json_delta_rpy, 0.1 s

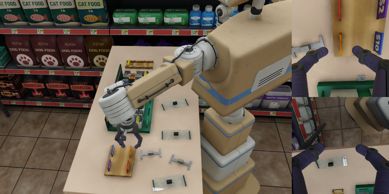R 325 -188 177, 0 0 -100, -70 71 0, 54, tips 0 -36 146, 0 35 146. L 101 520 80, -13 11 -99, 61 80 0, 41, tips 0 29 146, 0 -29 147. Base. Camera -501 733 1051, 61 -32 -72, -52 -85 -6

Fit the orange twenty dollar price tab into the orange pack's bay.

{"left": {"position": {"x": 0.3, "y": 0.4, "z": -8.4}, "grip": 0.18, "thumb": {"thumb_x": 0.0, "thumb_y": -5.7, "thumb_z": 0.1}, "index": {"index_x": 0.0, "index_y": 5.3, "index_z": 0.1}}}
